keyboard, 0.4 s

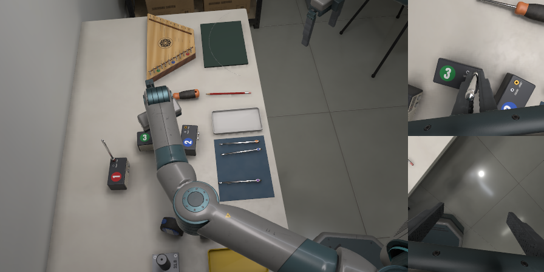R 362 914 945, 0 100 0, 77 0 64, 128. L -190 1055 646, -12 97 21, 87 0 50, 9. Camera 1126, -4 86 51, 100 4 0

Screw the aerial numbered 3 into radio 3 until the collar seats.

L> z13
